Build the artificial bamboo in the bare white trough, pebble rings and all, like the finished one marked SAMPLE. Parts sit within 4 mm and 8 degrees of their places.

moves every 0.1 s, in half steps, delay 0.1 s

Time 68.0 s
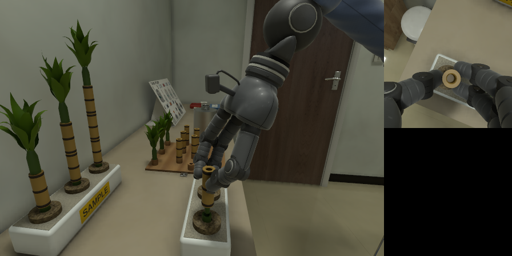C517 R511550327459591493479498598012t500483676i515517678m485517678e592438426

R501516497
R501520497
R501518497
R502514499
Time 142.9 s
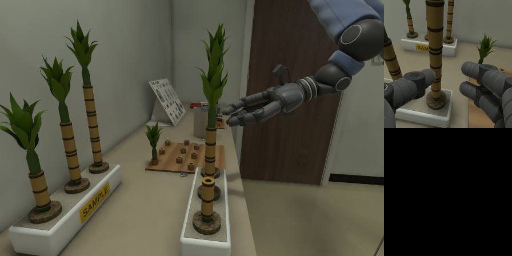C517 R529537381408540499499500600034t500471677i515527679m485528678e608423458

R434526572500504500500e502564607
R429540559500504500500e494570587
R427552549500504500500e484572569
R428562542e480574553
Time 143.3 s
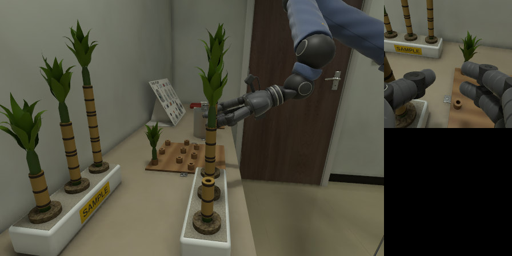C517 R515544396408540502502500600034t500471677i515527679m485528678e609435478

R428566535500502500500e478570541
R431570532500502500500e475572529
R431572527500502500500e475566519
R431574526498502501500e475584529
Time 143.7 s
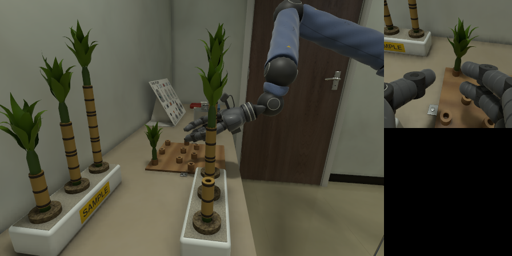C517 R500559404409541505505499600034t500471677i515527679m485528678e604448485

R426568525498502501500e478616552
R422566527e482626557
R423552522500500500500e487612542
R426530510e487574516
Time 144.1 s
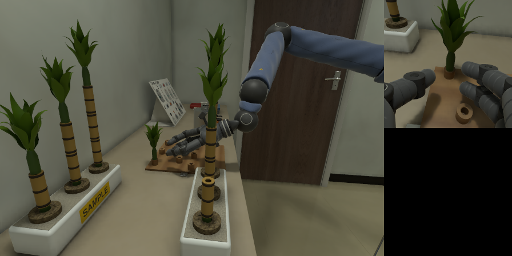C517 R484574411409541506507500600034t500471677i515528679m485528678e599469493

R437512504e486540497
R450500498
R469496497
hold
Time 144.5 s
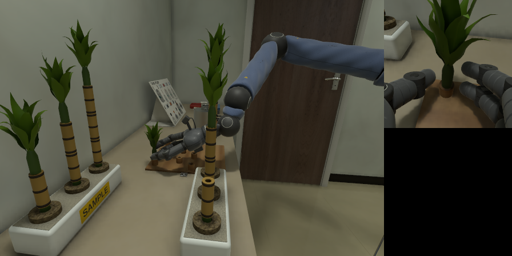C517 R471577412409541506507500600034t500471677i515528679m485528678e597479494

hold
hold
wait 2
R500496496
hold
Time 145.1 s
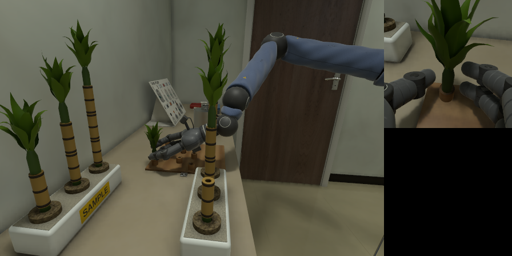C517 R471577412409541506506500600034t500471677i515528679m485528678e596479493

R501496497500502500500
hold
hold
R503496497t500503500i500497500m500497500
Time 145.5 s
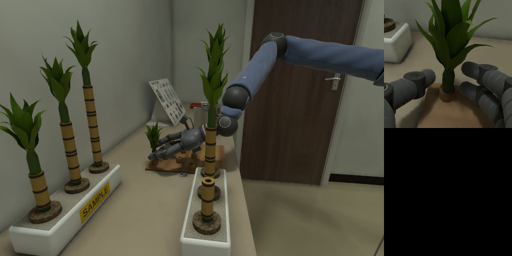C517 R470577412409541507507500600034t500471677i515528679m485528678e596479493

Rt500503499i500497499m500498500
R503496497t500503500i500496500m500497500
Rt500505500i500494500m500496500
Rm500496500
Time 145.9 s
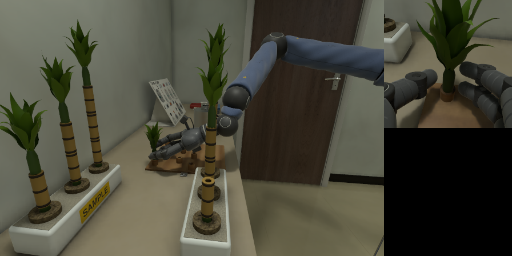C517 R471577412409541506507500600027t500475676i515524678m485525678e596479493

Rt500505500i500494500m500496500
Rt500505500i500494500m500496500
Rt500505500i500494500m500496500
Rt500505500i500494500m500496500
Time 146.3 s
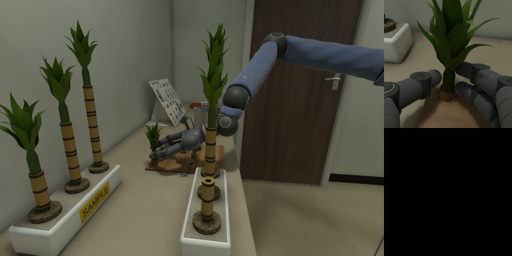C517 R471577412409541506507500600015t500481677i515517678m485520678e596479493

Rt500505500i500494499m500496500
Rt500499500i500499499m500496500
Rt500502499i500497499m500499500
Rt500505498i500495498m500498499
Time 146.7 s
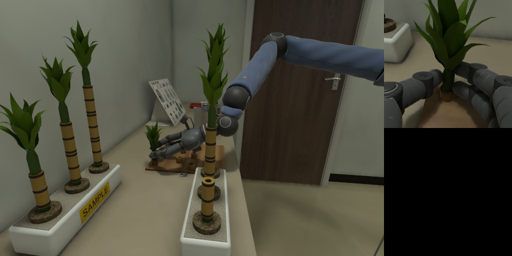C517 R471576412409541506507500600013t500481677i515515679m485517678e596479493

Rt500509497i500493498m500497499
Rt500510496m500495498
R502494499i500493498
R502478499
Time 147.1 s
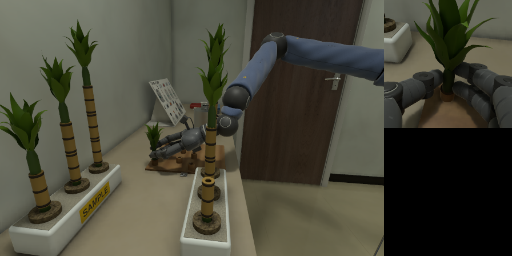C517 R471576412409541506507500600010t500483676i515515679m485517678e596479493

R504456499t500508497i500492497
R509430494
R517414493500498500500
R540420488
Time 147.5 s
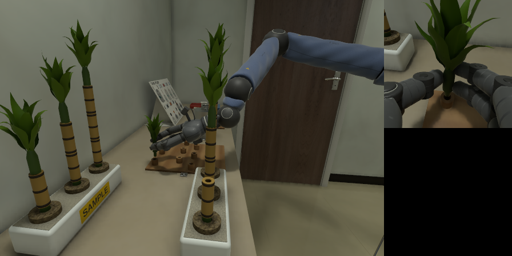C517 R472564412409541506506500600010t500483676i515515678m485517678e599473495

R567438480500498500500
R590462471e517474510
R603478467502498499500e513476506
R607490461502498499500e506482498
